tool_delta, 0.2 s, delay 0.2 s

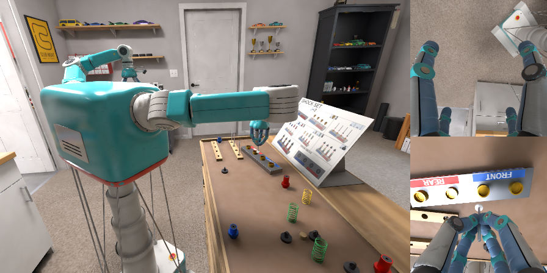R 229 352 778, 0 100 0, -53 0 -84, 0, tips 0 -5 124, 7 0 123, 0 7 124, -6 0 124. L -444 148 1148, -1 100 -1, 83 0 -55, 126, tips 0 73 123, 73 0 123, 0 -73 123, -73 0 123. Base. Camera 1327, -1 37 93, 100 4 0

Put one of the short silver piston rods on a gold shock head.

R565530513499500491501t500510494i487500492m500484491r515500491 L500500500 B500500500
